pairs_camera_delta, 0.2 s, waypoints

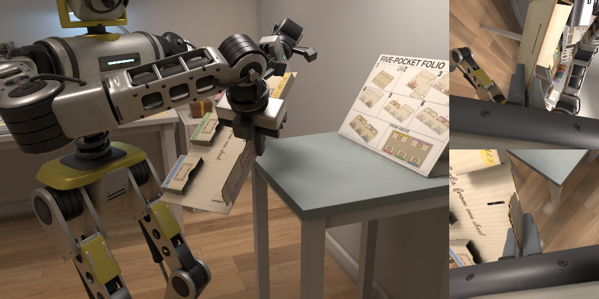R 63 -3 694, 18 61 77, 89 23 -39, 2. L 81 -150 855, -43 76 -50, -40 -65 -64, 1. Camera 1191, -6 -94 -33

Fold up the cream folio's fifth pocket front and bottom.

R: position x=+5 y=+11 z=+13 rotation rx=-0.9 ry=+1.7 rz=-1.3 grip=-1 | L: position x=+0 y=-1 z=+0 rotation rx=+4.9 ry=-9.3 rz=+6.2 grip=-1
